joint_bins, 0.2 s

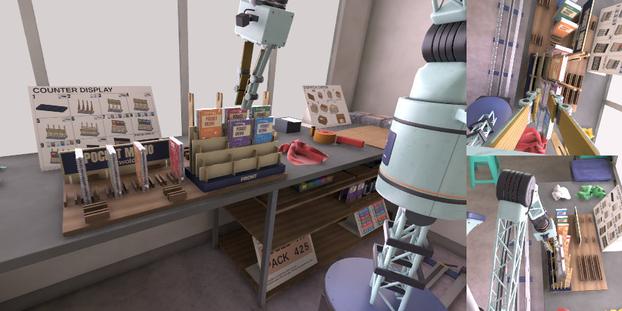R joints -42 30 126 -42 23 17, 562 351 268, 26 -13 -96, 86 -42 29, 23. Torso joints 252. Base. Camera 258 1009 354, 42 -84 -34, -89 -46 4

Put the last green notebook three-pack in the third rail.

124 131 116 147 132 85 33 128 128 128 128
